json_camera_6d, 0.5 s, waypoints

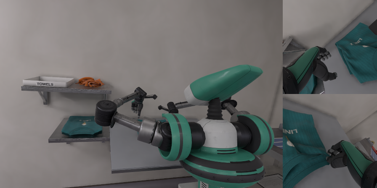R 250 262 1160, -3 97 22, 62 -16 77, 0, tips 18 45 122, 23 61 126, 3 57 125, -13 51 122, -27 53 109. L -23 147 1134, -11 95 29, 11 30 -95, 61, tips 15 -9 124, 21 -85 125, 4 -85 125, -13 -86 122, -28 -88 110. Base. Camera 1354, 9 -98 -19
{"right": {"position": [0.250, 0.262, 1.160], "rotation": [-0.785, -0.160, 0.598, 0.619, -0.157, 0.770], "gripper": 0.000, "thumb": [0.018, 0.045, 0.122], "index": [0.023, 0.061, 0.126], "middle": [0.003, 0.057, 0.125], "ring": [-0.013, 0.051, 0.122], "little": [-0.027, 0.053, 0.109]}, "left": {"position": [-0.023, 0.147, 1.134], "rotation": [0.988, 0.073, 0.134, 0.106, 0.303, -0.947], "gripper": 0.061, "thumb": [0.015, -0.009, 0.124], "index": [0.021, -0.085, 0.125], "middle": [0.004, -0.085, 0.125], "ring": [-0.013, -0.086, 0.122], "little": [-0.028, -0.088, 0.110]}, "base": [0.000, 0.000, 0.000]}

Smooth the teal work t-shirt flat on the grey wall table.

{"right": {"position": [0.255, 0.186, 1.188], "rotation": [-0.875, -0.147, 0.461, 0.483, -0.245, 0.840], "gripper": 0.000, "thumb": [0.019, 0.070, 0.109], "index": [0.020, 0.039, 0.117], "middle": [0.004, 0.046, 0.121], "ring": [-0.013, 0.050, 0.122], "little": [-0.027, 0.052, 0.109]}, "left": {"position": [-0.023, 0.150, 1.135], "rotation": [0.988, 0.073, 0.134, 0.106, 0.300, -0.948], "gripper": 0.061, "thumb": [0.015, -0.009, 0.124], "index": [0.021, -0.085, 0.125], "middle": [0.004, -0.085, 0.125], "ring": [-0.013, -0.086, 0.122], "little": [-0.028, -0.087, 0.110]}, "base": [0.000, 0.000, 0.000]}
